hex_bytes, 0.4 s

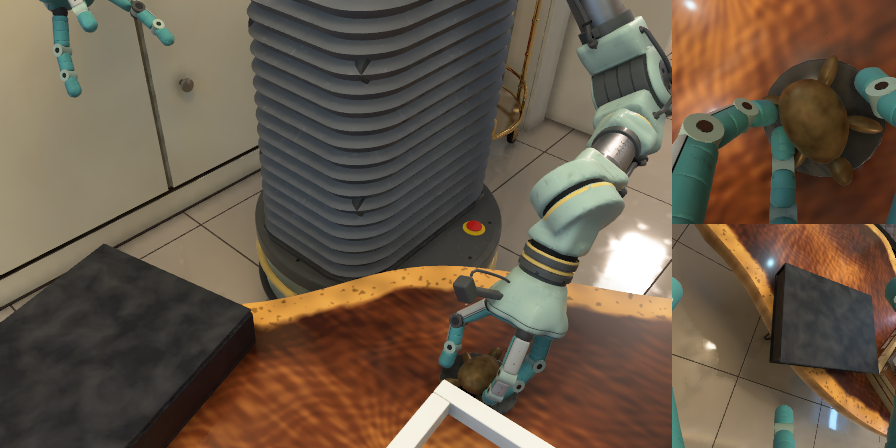R -292 341 775, 52 60 -60, -72 -7 -69, 142, tips 0 -82 147, 71 41 147, -71 41 147. L 186 612 449, -31 88 -36, -70 4 71, 43, tips 0 62 147, 12 -7 147, -11 -7 146. Camera 641, 0 63 77, 100 -1 0

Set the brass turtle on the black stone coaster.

80080080080080080000080080080080080080080080080082B7D96EC8008008006E38007897FA9AE7097FC64E70B802
